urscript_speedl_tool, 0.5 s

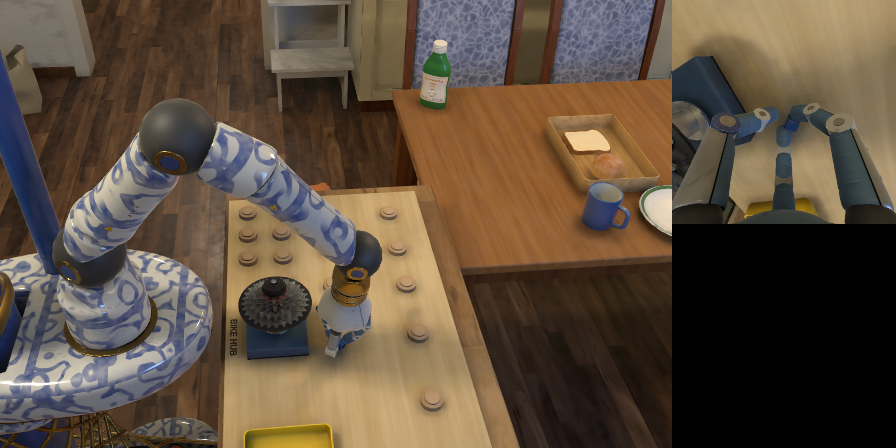R 17 956 778, -11 98 16, 65 19 -73, 17, tips 0 -16 146, 15 8 147, -15 8 147. Base. Camera 995, 1 66 75, 100 -1 0

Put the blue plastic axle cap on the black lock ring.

speedl(in_tool([0.001, 0.010, -0.006, 0.57, 0.22, 0.21]), a=5)
rq_move(251)
set_thumb([0.000, 0.000, 0.000])
set_index([0.000, 0.000, 0.000])
set_middle([0.002, 0.001, -0.001])
set_base([0.000, 0.000, 0.000])
